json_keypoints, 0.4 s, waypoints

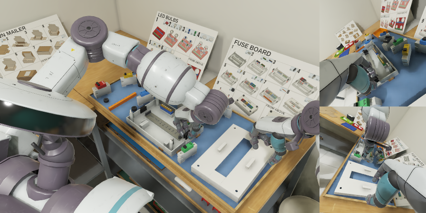R 564 -408 161, -1 0 -100, 57 82 0, 30, tips 21 23 153, 22 93 155, 9 54 92. L 621 -129 71, 1 1 -100, -36 -93 -1, 7, tips 22 -45 153, 34 -73 154, 9 -72 154. Camera -44 -398 824, 66 38 -65, 46 -89 -6
{"right": {"points": [565.3, -408.3, 281.5, 550.2, -428.5, 161.6, 578.5, -387.8, 161.4], "thumb": [21.4, 23.2, 152.9], "index": [21.6, 92.5, 154.6], "middle": [8.6, 53.8, 92.2]}, "left": {"points": [620.5, -130.0, 191.0, 616.3, -141.2, 70.8, 625.9, -116.1, 71.2], "thumb": [21.9, -45.2, 152.5], "index": [33.9, -73.0, 154.0], "middle": [9.4, -71.7, 154.2]}}

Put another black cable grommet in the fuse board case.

{"right": {"points": [565.3, -408.3, 281.4, 550.2, -428.5, 161.5, 578.4, -387.9, 161.3], "thumb": [21.4, 22.8, 152.9], "index": [21.8, 93.0, 154.4], "middle": [8.5, 54.0, 92.5]}, "left": {"points": [622.8, -136.1, 187.1, 617.1, -140.3, 66.9, 624.5, -121.7, 67.5], "thumb": [22.8, -60.3, 147.5], "index": [32.7, -66.1, 151.6], "middle": [8.6, -63.7, 150.6]}}
